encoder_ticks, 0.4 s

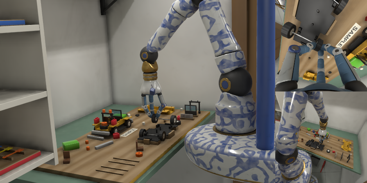R joints 28 17 18 123 -8 42 -4, 420 -70 85, -1 1 -100, 100 -1 -1, 6, tips 0 -22 146, 5 2 146, -5 2 147. Torso joints 485. Base. Camera -203 1212 471, 46 -86 -20, -89 -46 -6
2361,2243,2258,3445,1962,2522,2007,6,0,-22,146,5,2,146,-5,2,147,485,0,0,2048

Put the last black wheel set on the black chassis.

2358,2247,2256,3447,1957,2516,2012,19,0,-2,136,-22,-13,124,22,-13,124,484,0,0,2048
